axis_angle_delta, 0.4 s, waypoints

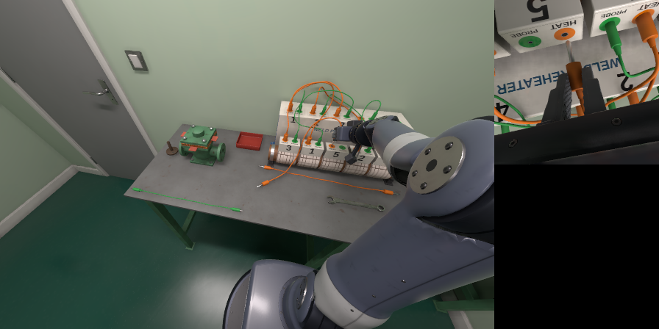R 598 -73 1049, 75 14 -64, -18 98 1, 15. Base. Head 12 48. Camera 18 170 1453, 65 14 -74, 21 -98 0

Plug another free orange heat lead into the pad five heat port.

position: 0.1 -0.1 -1.1; rotation: -0.57 -0.82 -0.01 0.7; gripper: 0.0
base: 0.0 0.0 0.0
